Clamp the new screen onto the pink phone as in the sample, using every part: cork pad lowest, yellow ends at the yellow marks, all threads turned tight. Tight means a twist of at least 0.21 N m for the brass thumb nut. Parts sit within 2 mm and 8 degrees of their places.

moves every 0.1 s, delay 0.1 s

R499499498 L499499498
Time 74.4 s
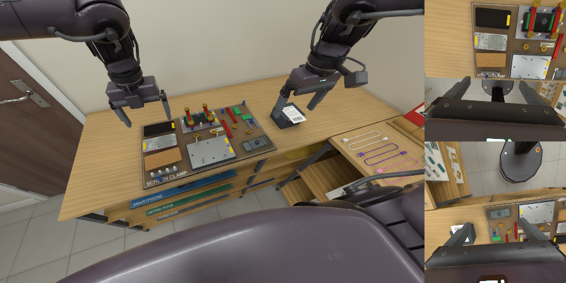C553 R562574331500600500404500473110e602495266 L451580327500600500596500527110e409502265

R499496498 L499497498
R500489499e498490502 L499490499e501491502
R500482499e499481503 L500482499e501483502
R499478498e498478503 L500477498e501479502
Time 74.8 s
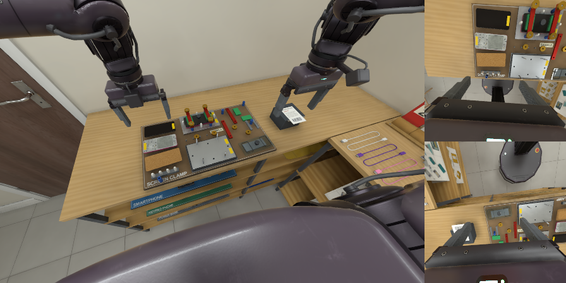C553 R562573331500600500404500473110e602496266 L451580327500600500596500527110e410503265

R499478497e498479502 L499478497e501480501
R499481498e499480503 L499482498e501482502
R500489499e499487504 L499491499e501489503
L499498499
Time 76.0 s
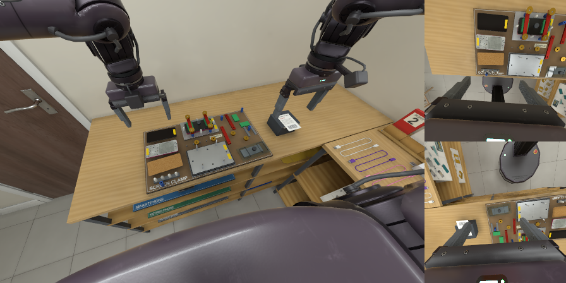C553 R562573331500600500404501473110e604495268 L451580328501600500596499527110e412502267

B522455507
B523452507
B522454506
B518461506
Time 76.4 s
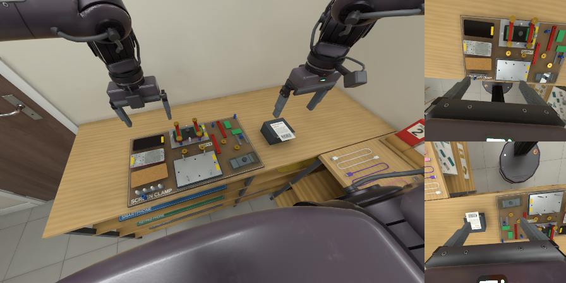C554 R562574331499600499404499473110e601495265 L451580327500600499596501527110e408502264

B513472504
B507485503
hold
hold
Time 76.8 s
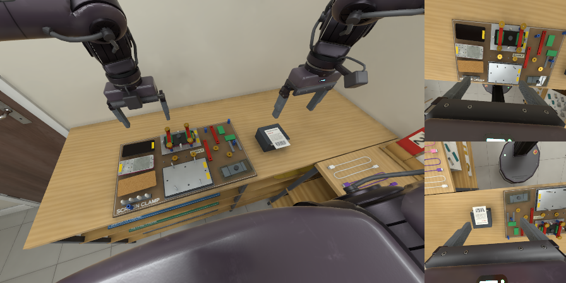C554 R561574330500600500404500473110e600495265 L450580326500600500596500527110e407502263

hold
hold
hold
hold
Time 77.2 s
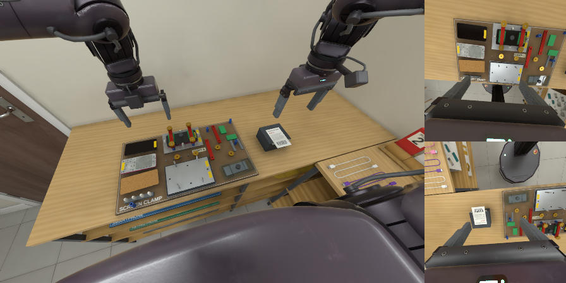C553 R562574331500600500404500473110e602495266 L451580327500600500596500527110e410502265

hold
hold
hold
hold
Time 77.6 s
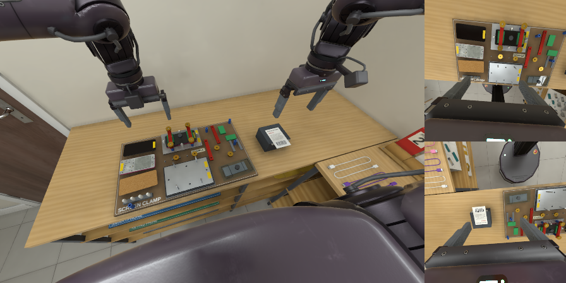C553 R562574331500600500404500473110e602495266 L451580327500600500596500527110e409502265

hold
R502500500
R504500500501501502500
R506500501501502503500
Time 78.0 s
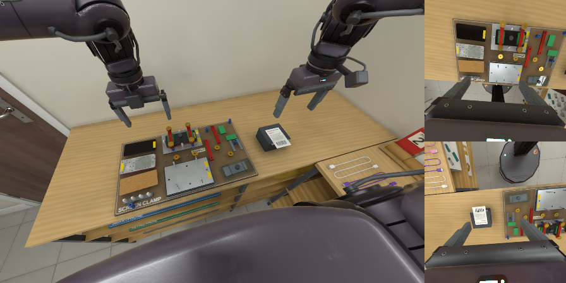C553 R563574331498600500404498474110e603496265 L451580327500600500596500527110e410502265

R509500501501502504500
R512501501502502505500
R513503502502503506500
R514505503502503507500
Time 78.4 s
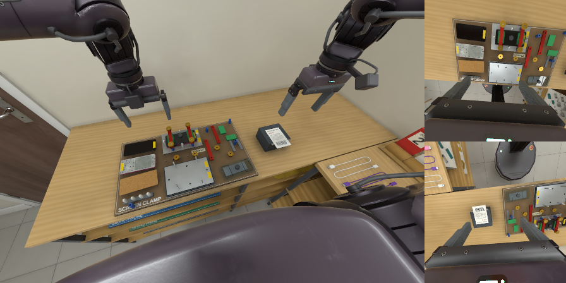C553 R569575333489599503403490478110e609501263 L451580327500600500596500527110e409502265

R515507503502503509500
R514511503502502510500
R512515503502501510500
R508518502502501510500
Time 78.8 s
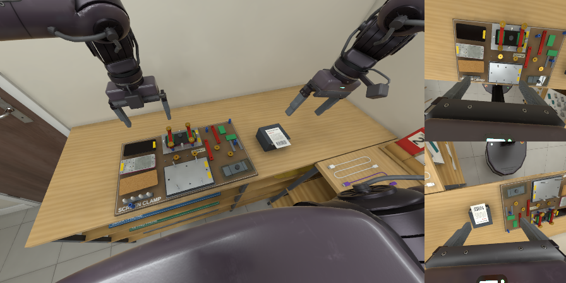C553 R574580335476597506405477479110e617512259 L451580327500600500596500527110e409502265

R503521502502500511500e516533500
R498524504501498511500e515536506
R492528504501496511500e512538510
R485530504501494511500e509540514
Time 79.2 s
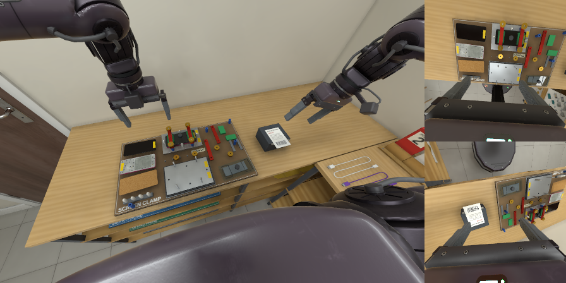C553 R574592337459591506411461476110e624528260 L451580327500600500596500527110e409502265

R478530505501492510500e506541519
R471530505501490509500e502540524
R465529504502488508500e498537527
R460527503502486506500
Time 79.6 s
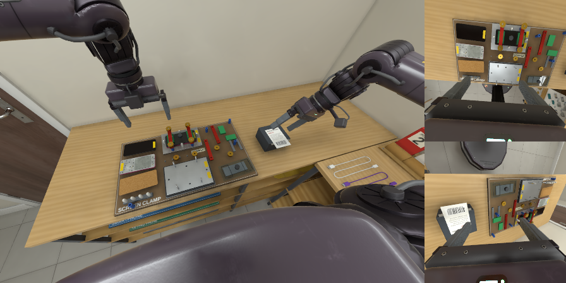C553 R559607340444583499424449460110e625544268 L451580327500600500596500527110e409502265

R457524503503484504500
R456522502503483502500e485524537
R456519501504482500500e482514538
R458516501506481498500e479507538
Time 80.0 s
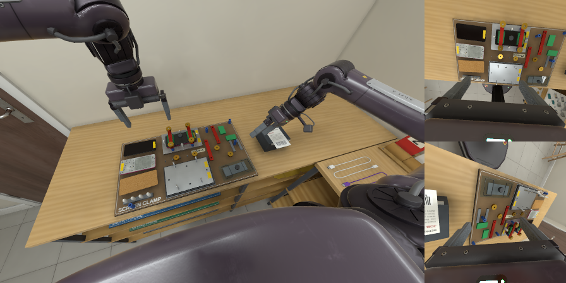C553 R542616341444582489437449441110e619554284 L451580327500600500596500527110e409502265

R463514500506481496500e477500538
R468513500506481494500e474495537
R475510502507482493500e474492534
R481509503508483492500e475488529
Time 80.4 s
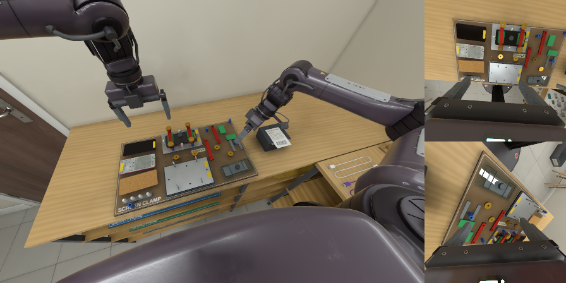C553 R527622342457588482456462419110e609552299 L451580327500600500596500527110e410502264

R486507505509483490500e474484527
R492504507509484489500e474478523
R497502510509486489500e475478519
R501499512508488489500e476479516
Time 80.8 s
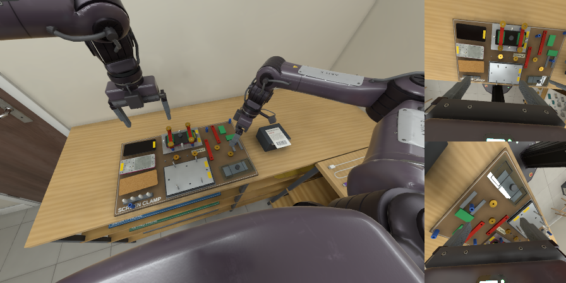C553 R525624346474595485471478407110e598543308 L451580327500600500596500527110e410502264

R504498512508489489500e477479513
R506497512508491490500e481481509
R507495512507492491500e482481507
R508494511506493492500e484483505
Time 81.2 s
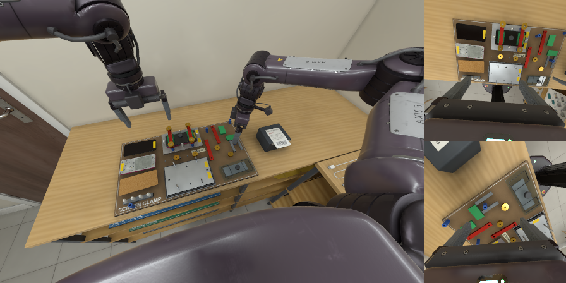C553 R527624352491599494483492402110e590535312 L451580327500600500596500527110e410502264

R507494510505495493500e486486504
R506495507504497494500e489490503
R504496504503498496500e493493502
R502497502
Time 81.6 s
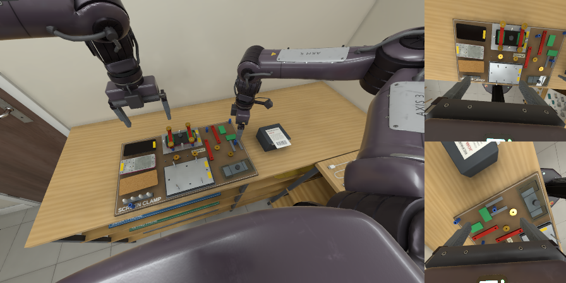C553 R530621356500600500488500401110e587530313 L451580327500600500596500527110e410502264

hold
hold
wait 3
R499499497
hold
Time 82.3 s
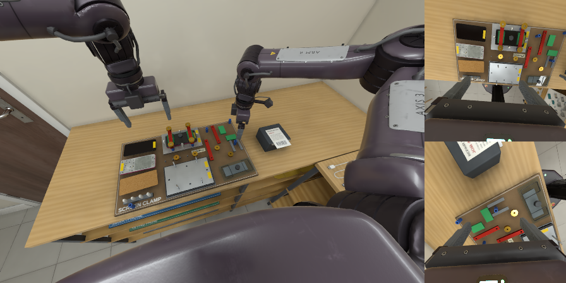C553 R530621356500600500488500401110e587529313 L451580327500600500596500527110e410502264

hold
L499500498
L498503495500503500500
L496509489500508500460e495500496
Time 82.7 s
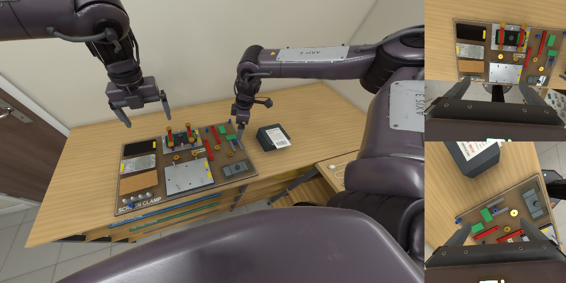C553 R530621356500600500488500401110e586529313 L451581326500600500597500525110e409502264

L489521475500518500460e483502488
L483533460500530500460e471508481
L476540446500541499500e463512473
L473543439500547499460e462515467
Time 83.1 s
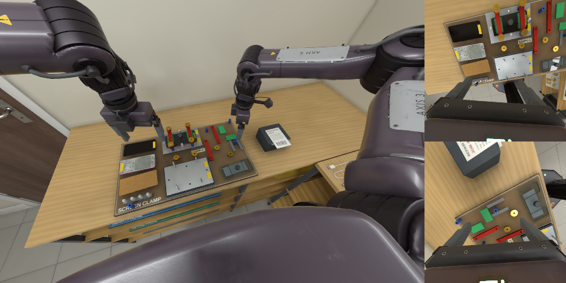C553 R530621356500600500488500401110e586529313 L444594310500600500598500482089e396505254

L477544444500544500460e469517473
L482544454500537500460e473525483
R501499500 L489544471499524500460e479531498
L495544485499511500460e486535511
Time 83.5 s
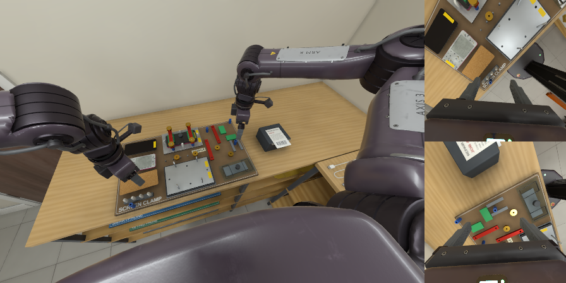C553 R530621357500600500488500401110e587529314 L436614292501600500574500433052e384515247

L498544494500504500472e492533516
L499544498e495534517
L500542499e498533517
L500537499e498532513
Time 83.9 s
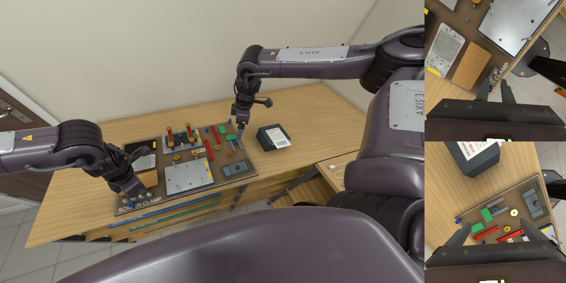C553 R530621356500600500488500401110e587529313 L435634290500600499572499430024e381530253

L501525498e500523509
L501513498
L500504499
L500500499
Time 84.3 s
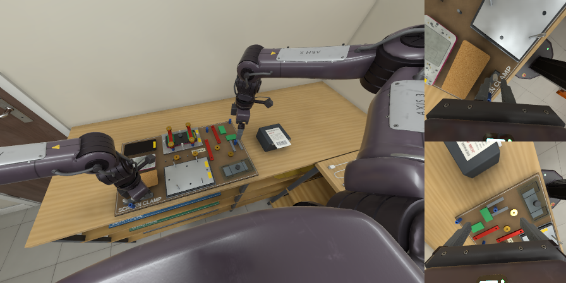C553 R530621356500600500488500401110e587529313 L435642290501600500572499431024e381536255

hold
hold
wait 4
L501498499
L502498500500500501500
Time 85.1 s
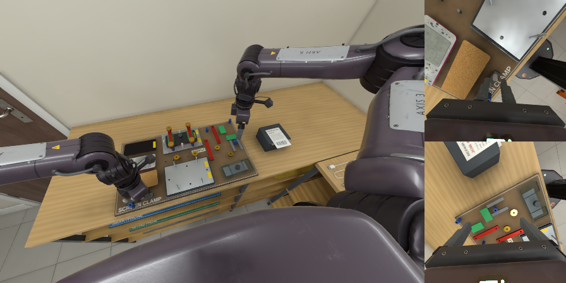C553 R530621356500600500488500401110e587529313 L436641290500600500572500431024e381536255

L501502500
L501508500
L501512499e499513503
L500513499e498518502
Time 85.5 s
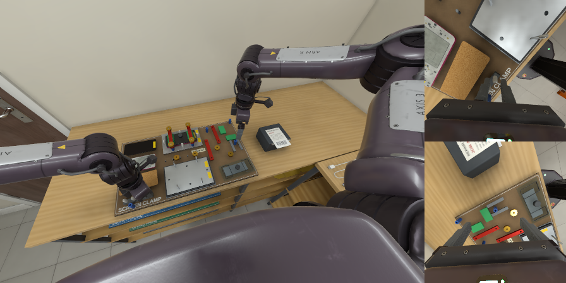C553 R530621356500600500488500401110e587529313 L436645290500600500572500431024e381539257

L499510499
L500506498
L500503499
hold
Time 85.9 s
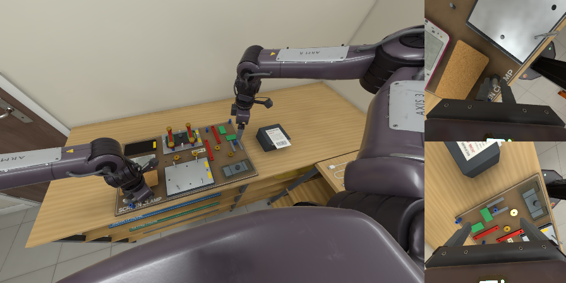C553 R530622356500600500488500401110e587530313 L436649290500600500572500431024e381543257

hold
L500499499500500500476
hold
hold
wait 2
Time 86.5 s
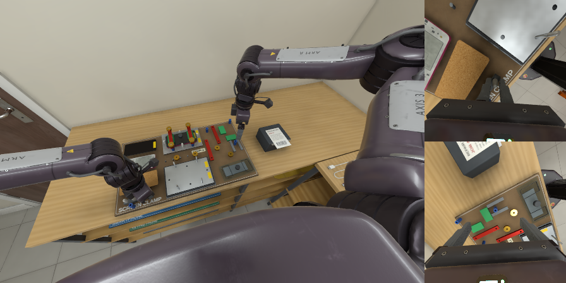C553 R530621356500600500488500401110e587530313 L436648290500600500572500431011e381543257

hold
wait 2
L500494499
R501500498500499500500 L501488499
R501507498 L503486502
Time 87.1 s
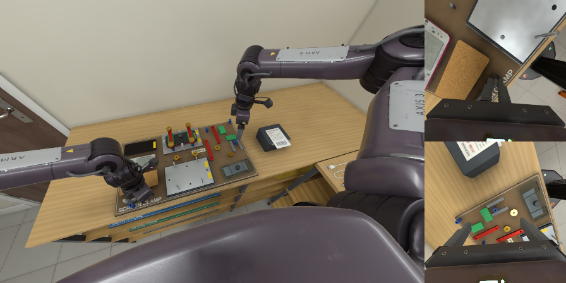C553 R530622356500600500489500401110e587530313 L436647290500600500572500431011e381542256

R501517498 L507487505
R500528499 L518492514
R500536499 L528497524
R501537499 L532500529
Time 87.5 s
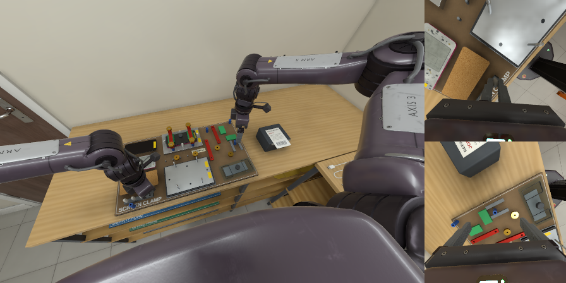C553 R530631356500600500489500401110e586535316 L442642295500600500572500431011e386540265

R501532500500500500460 L531500527e528500531
R501520499501500500460e493508504 L522502518e520500521
R500509497501500500460 L511504508
L503503501
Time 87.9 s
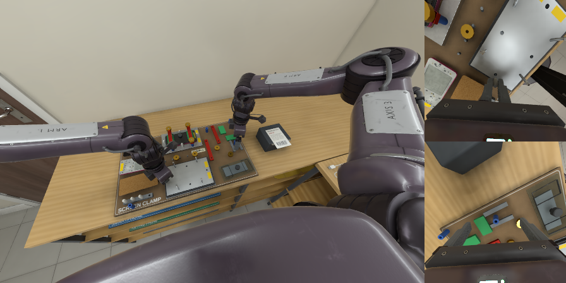C553 R530643356500600500489500401110e583539316 L452643305499600499572500431011e395541274

R499500498500500500460 L500501499
R499499499500500500460
R500499499500500500460
R500499499500500500460
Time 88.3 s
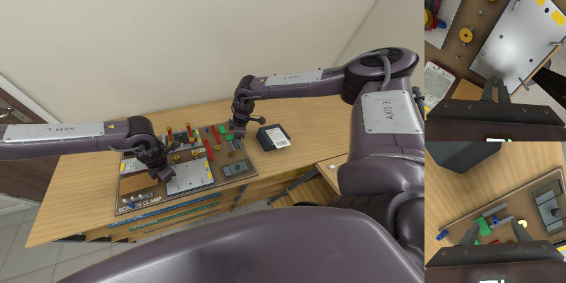C553 R530643356500600500489500401070e584539317 L453644306500600500572500431011e396541275

R500499499500500500460
R500499499500500500472
hold
hold
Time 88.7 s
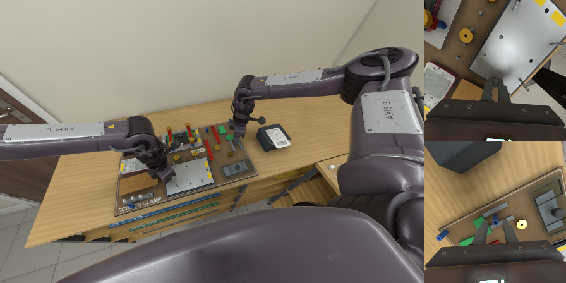C553 R530643356500600500489500401027e584539317 L453644305500600500572500431011e396541274

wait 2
R499501498 L499500499
R499503498 L499501500
R499503499 L499503500
R500503499 L499504499
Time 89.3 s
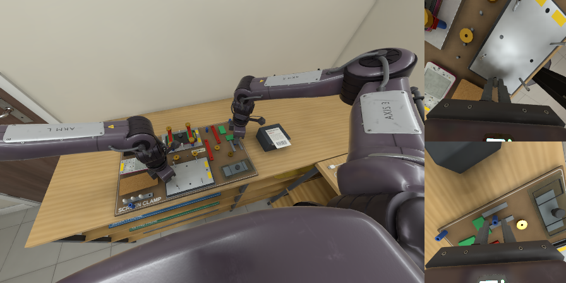C553 R530644356500600500489500401027e583540317 L453644306500600500572500431011e396541275

R500503499 L500504498
R500503499 L500504499
R500503499 L500504499
R500503499 L499505499
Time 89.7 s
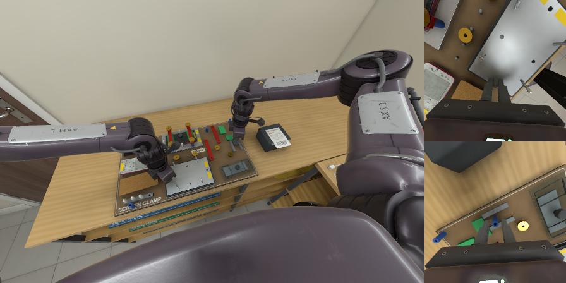C553 R530646356500600500489500401027e583540317 L453646306500600500572500431011e396542275

R499503499 L499506498
R499503499 L499506498
R500503499 L499506499
R500502499 L499506499
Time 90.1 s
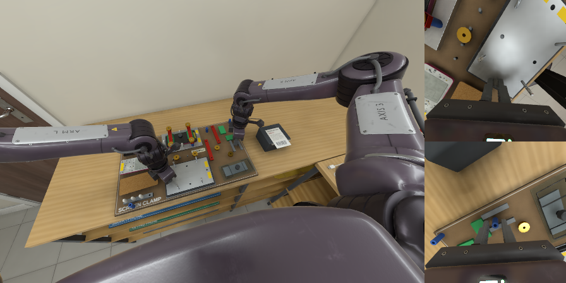C553 R530648356500600500489500401027e582541318 L453647306500600500572500430011e396543275

R499501499 L499504499
L499501499
L499500498
hold
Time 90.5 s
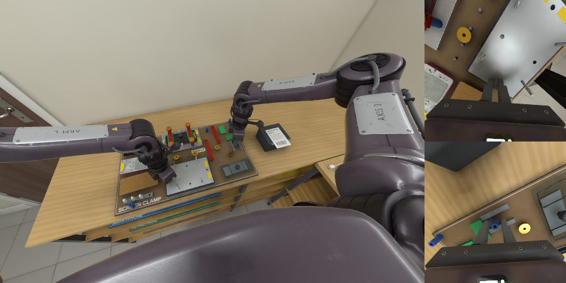C553 R530649356500600500489500401027e582542318 L453647306500600500572500430011e396543275

hold
R500499498500501500473
hold
hold
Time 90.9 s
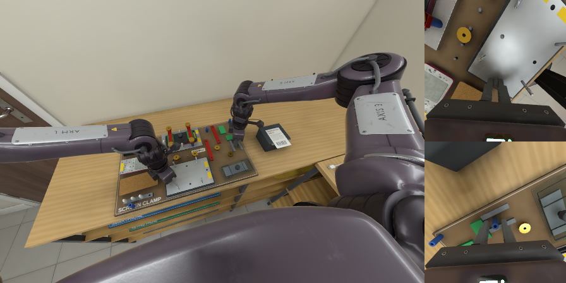C553 R530649356500600500489500401027e582542317 L453647306500600500572500431011e396543275

R500499499
hold
hold
hold
hold
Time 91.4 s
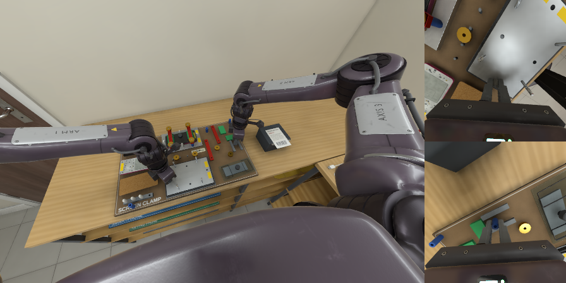C553 R530649356500600500488500401014e582542317 L453647306500600500572500431011e396543275

L499500499500500500510
hold
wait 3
L500500499
R500498499 L500496499
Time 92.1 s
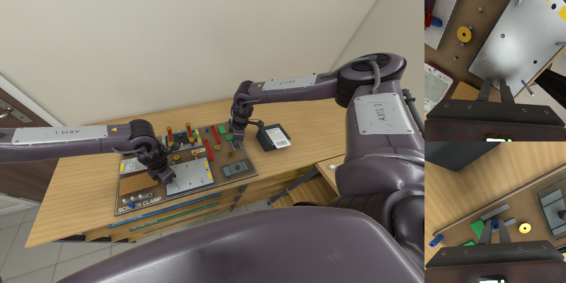C553 R530649356500600500488499401014e583542317 L453647306500600500572500431021e396543275

R500497499 L500491499
R498492497 L499486498
R495485495 L496483496500499500500
R486478490 L487485490500497500503e489490488
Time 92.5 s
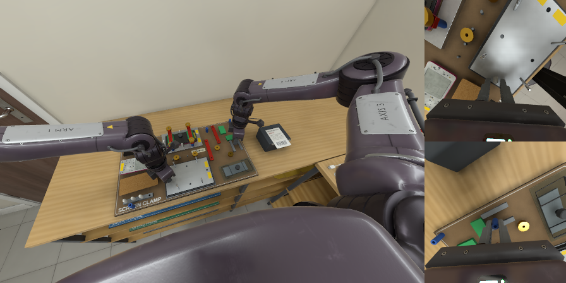C553 R529645355500600500488500401014e583540317 L452642305500600500572500431021e394541273

R471472482 L474493482500494500500e478494477
R456471474 L461499475501491500500e468499464
R445474467 L449500468500488500500e463502451
R440480463500500499500 L449500467500488500500e467504447
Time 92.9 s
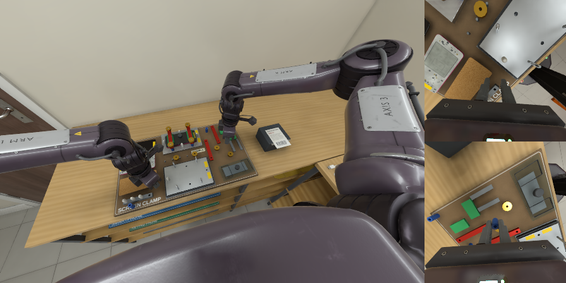C553 R511634345500600500488500401014e575535319 L436640295500600500581500441024e381539257

R439488463 L457500471500490500500e475504450
R445494466e453499507 L469501479500493500500e485504463
R455498471e459501504 L484503489500496500500
R469501480e470504502 L495503496
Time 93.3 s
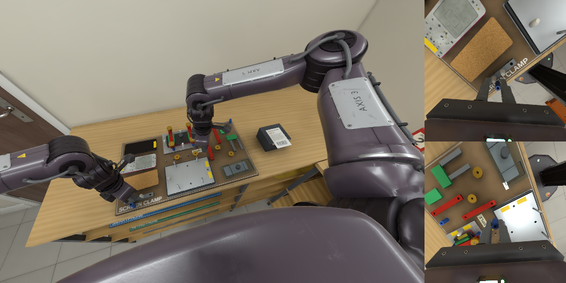C553 R488630331501600500488500401014e556534323 L422641286501600501587500451024e374541240

R484503490e483505501 L500501499
R494502496e492501500
R499501498 L501499499
hold
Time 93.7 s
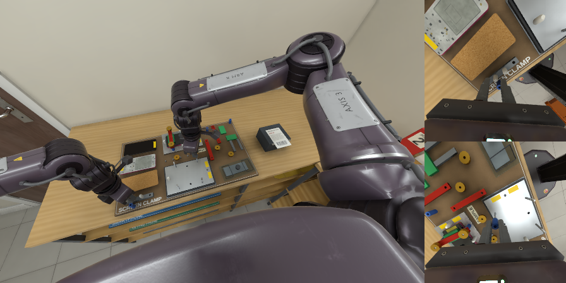C553 R482631328500600500488500401014e551535323 L422642286500600500587500451024e373541239

hold
hold
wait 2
R503500500 L502499500
R504500500
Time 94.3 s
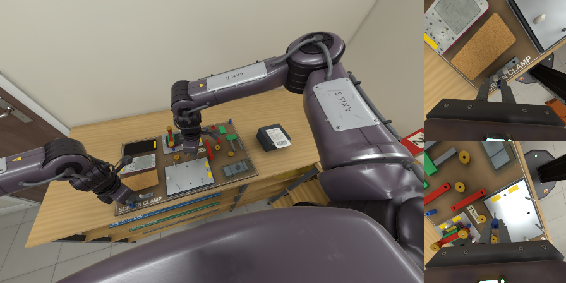C553 R482631328500600500488500401014e551535323 L421642286500600500587500451024e374541239

hold
L502500499
hold
hold
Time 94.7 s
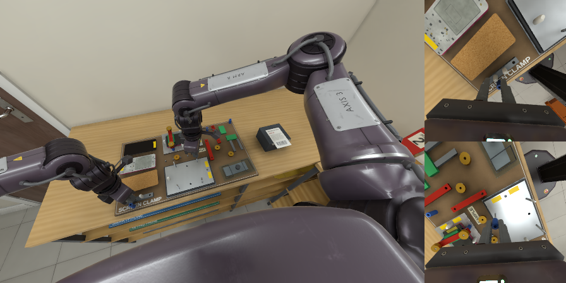C553 R483631328500600500488500401014e552535323 L422642286500600500587500451024e374542239

L501500499
R501500499 L501502500499499501500
R500501499 L502503500
R501503499 L502502499500500500500
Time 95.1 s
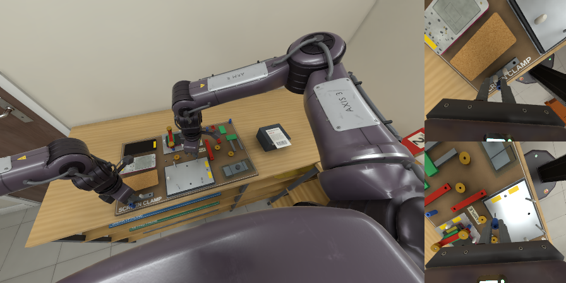C553 R483632328500600500488500401014e551535323 L422643286499600499588500452024e374542241

R501504499
R501504499 L501500499
R501504499 L501501499
R501503499
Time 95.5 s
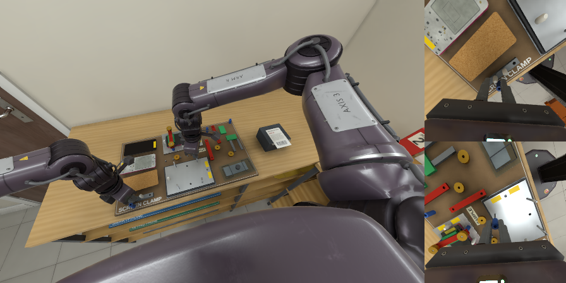C553 R483634328501600500488500401014e551536323 L422644286500600500588500452024e374542241

R502503499 L501501500
R502503499
R502504500 L501501499
R502504500
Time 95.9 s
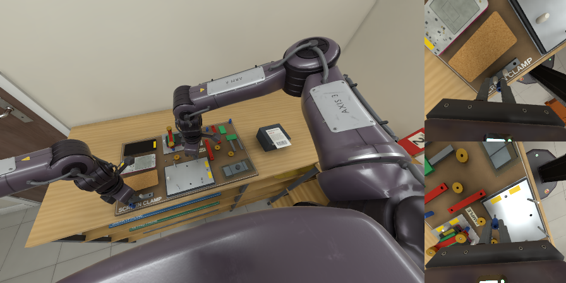C553 R483635328500600500488500401014e551537323 L422644286500600500588500452024e374542241

R502503500 L501501499
R500501499
L502501499
R501501498
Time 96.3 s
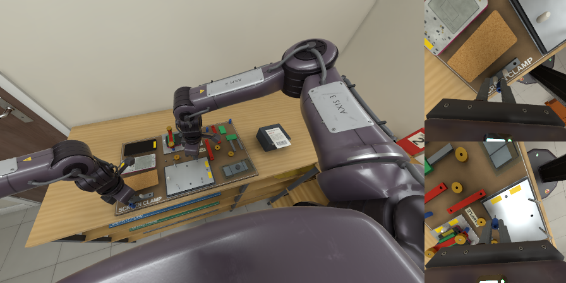C553 R483636328500600500488500401014e550538323 L422645286500600500588500452024e374543241

R502500499 L501501500
R502500500
R501499500 L501500499
R500499498 L501501499
